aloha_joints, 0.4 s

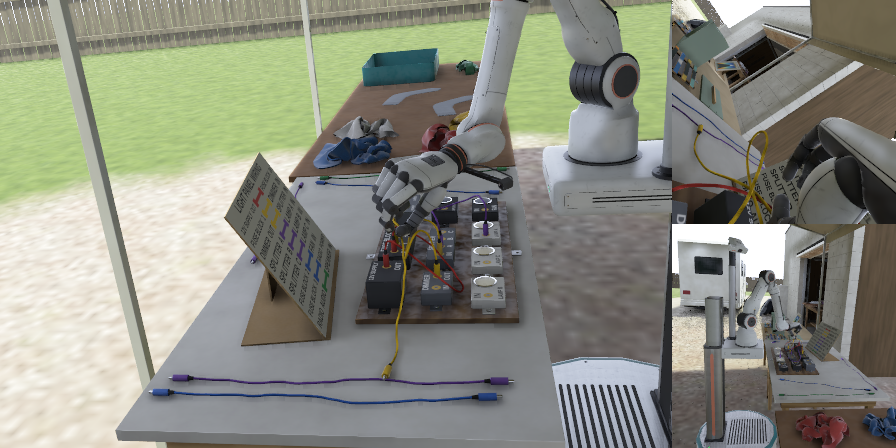R joints -36 22 140 6 -65 1, 509 383 152, 57 28 -77, 35 76 54, 10, tips 24 44 154, 25 89 157, 9 62 105, -14 57 94, -30 55 84. Torso joints 586. Base. Camera 318 1668 687, 21 -91 -36, -98 -18 -11
[-0.622, 0.391, 2.440, 0.104, -1.141, 0.016, 0.07, 0.024, 0.044, 0.154, 0.025, 0.089, 0.157, 0.009, 0.062, 0.105, -0.014, 0.057, 0.094, -0.030, 0.055, 0.084, 0.586, 0.000, 0.000, 0.000]

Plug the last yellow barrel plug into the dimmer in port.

[-0.819, 0.432, 2.336, 0.432, -0.989, 0.006, 0.07, 0.024, 0.044, 0.154, 0.025, 0.089, 0.157, 0.009, 0.062, 0.105, -0.014, 0.058, 0.094, -0.030, 0.055, 0.084, 0.586, 0.000, 0.000, 0.000]
